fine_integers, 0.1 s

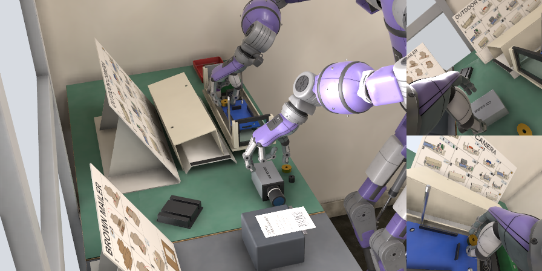R 505 -155 35, -1 -1 -100, 94 -34 0, 25, tips 15 25 124, 25 65 126, 6 65 125, -11 43 55. L 489 195 41, 0 0 -100, -100 1 0, 70, tips 15 -4 125, 24 -89 126, 7 -90 125, -10 -41 66. Base. Camera 900 1457 959, -17 -83 -53, -97 23 -6
50549,-15459,3544,25645,18076,-150,2458,1504,2532,12398,2488,6466,12570,557,6514,12504,-1075,4319,5529,48876,19527,4145,22116,-22296,4,7045,1475,-399,12463,2365,-8899,12565,657,-8989,12532,-996,-4058,6634,0,0,0

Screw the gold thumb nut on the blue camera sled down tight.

50588,-15522,3650,20569,23777,-50,3176,1513,2303,12419,2390,7045,12541,556,6980,12541,-1025,4207,6052,48822,19475,4174,22122,-22304,0,7044,1460,-389,12462,2364,-8885,12565,654,-8985,12534,-995,-4058,6643,-6,-8,1
